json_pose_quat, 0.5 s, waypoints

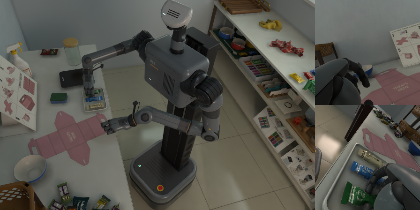R 251 -496 5, -1 -1 -100, 61 80 -1, 7, tips 17 29 107, 25 61 108, 6 44 68, -13 41 60. L 391 -96 143, 30 -48 -82, -90 15 -42, 13, tips 18 -26 107, 26 -67 109, 6 -44 75, -13 -41 67. Base. Camera 801 630 1209, -50 -47 -73, -74 67 7
{"right": {"position": [0.251, -0.496, 0.005], "rotation": [0.001, -0.320, -0.947, 0.006], "gripper": 0.007, "thumb": [0.017, 0.029, 0.107], "index": [0.025, 0.061, 0.108], "middle": [0.006, 0.044, 0.068], "ring": [-0.013, 0.041, 0.060]}, "left": {"position": [0.391, -0.096, 0.143], "rotation": [0.025, 0.580, -0.759, 0.295], "gripper": 0.013, "thumb": [0.018, -0.026, 0.107], "index": [0.026, -0.067, 0.109], "middle": [0.006, -0.044, 0.075], "ring": [-0.013, -0.041, 0.067]}, "base": [0.000, 0.000, 0.000]}

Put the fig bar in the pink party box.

{"right": {"position": [0.252, -0.496, 0.034], "rotation": [0.002, -0.320, -0.947, 0.002], "gripper": 0.006, "thumb": [0.017, 0.030, 0.107], "index": [0.025, 0.060, 0.108], "middle": [0.006, 0.044, 0.071], "ring": [-0.013, 0.040, 0.063]}, "left": {"thumb": [0.017, -0.026, 0.107], "index": [0.026, -0.066, 0.109], "ring": [-0.013, -0.040, 0.067]}}
